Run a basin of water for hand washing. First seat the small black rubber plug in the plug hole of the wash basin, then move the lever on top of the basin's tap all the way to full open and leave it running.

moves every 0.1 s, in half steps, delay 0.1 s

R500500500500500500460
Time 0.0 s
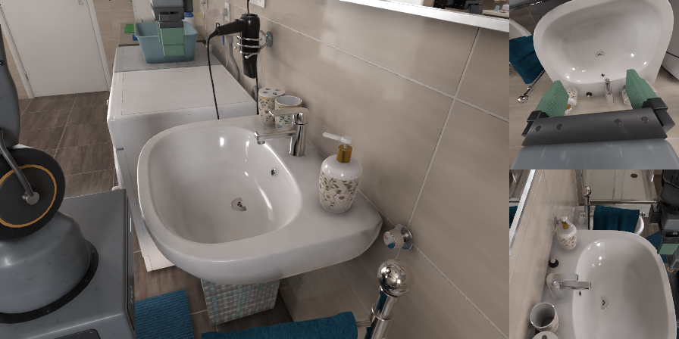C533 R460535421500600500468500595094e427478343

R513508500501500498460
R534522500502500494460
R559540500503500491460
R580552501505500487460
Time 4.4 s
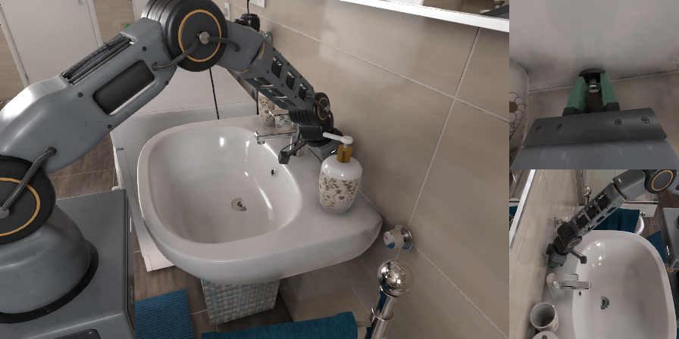C533 R554609425543589515468500595020e477518374

hold
hold
R491490501
R476474502
R452468498
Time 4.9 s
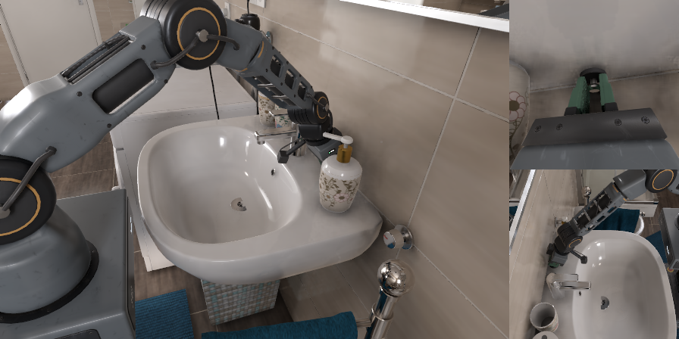C533 R552607426543589515468500595019e475515374

R428476487
R411488481
R403496480
R399500479
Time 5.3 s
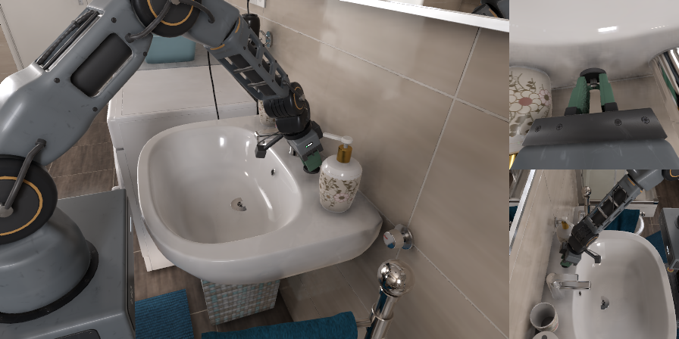C533 R534603422543589515468500595019e466504371

R399502481
R399508485
R400516489
R404528500
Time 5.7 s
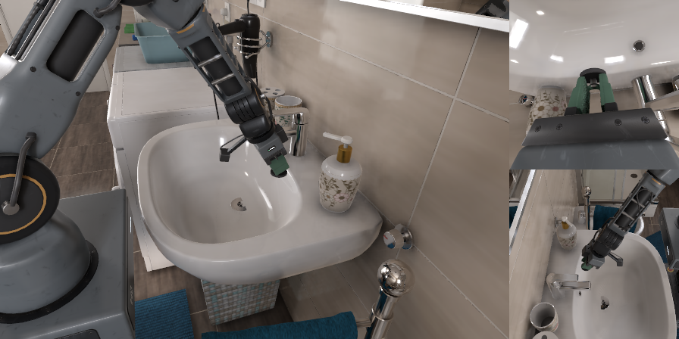C533 R513605419543589515468500595019e456496370

R410540514
R422556529
R433566538
R446570544
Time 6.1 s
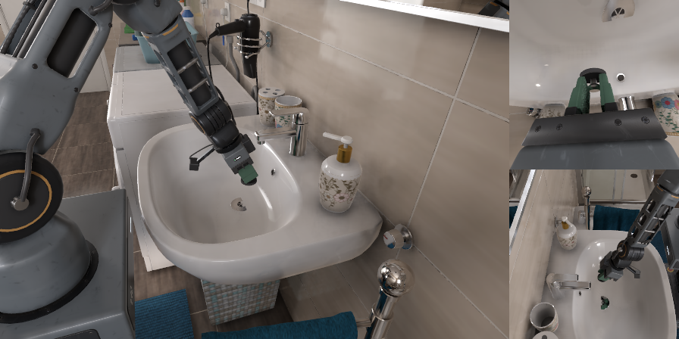C533 R497616424543589514468500595019e452499378

R457570548502498501500
R467562544
R475548534
R484528520
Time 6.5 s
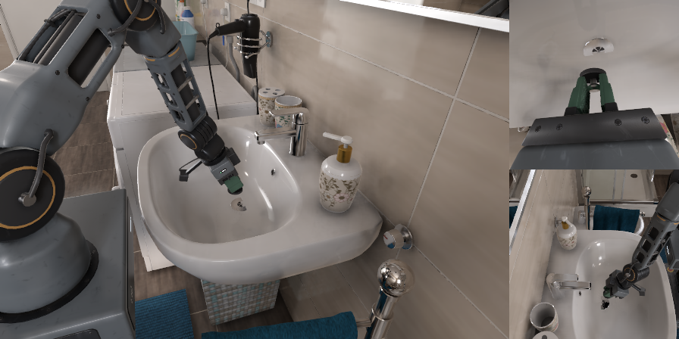C533 R489628432543589515467500595019e450510388

R495512509
hold
hold
R502500501
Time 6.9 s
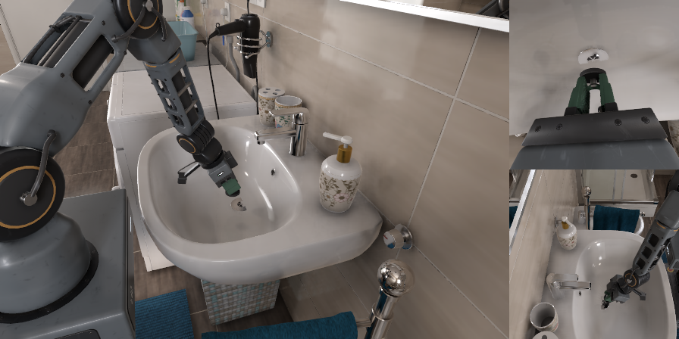C533 R488630434543589515467499595019e450511390

R509512503
R519524507
R523532508
R521530507
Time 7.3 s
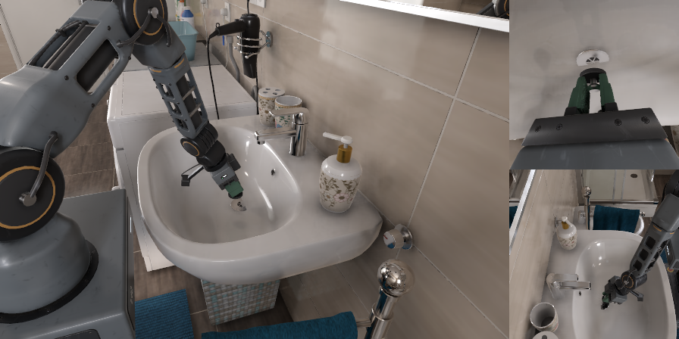C533 R491634435543589515467499595019e453515391

R516528504498502499500
R509526503
R506524502
R504520501
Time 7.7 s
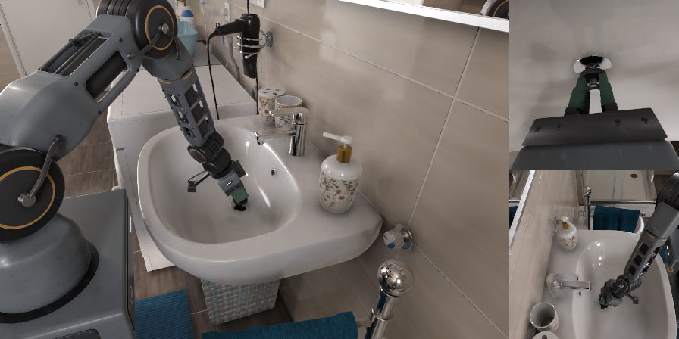C533 R494640436543589514468500595019e455521394

R502514501
R502510501
hold
hold
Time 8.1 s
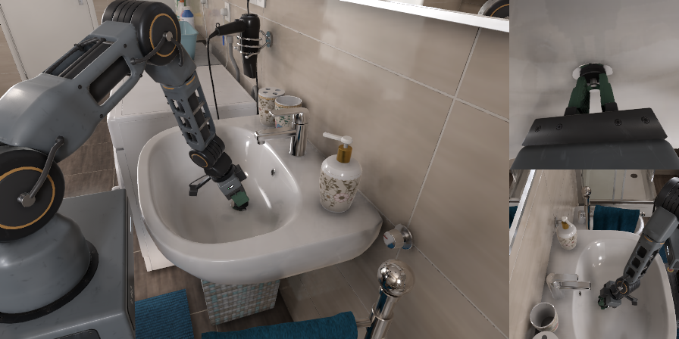C533 R494643436543589514468500595019e455523395

hold
R498502499
R498504499
R500506500
R500500500
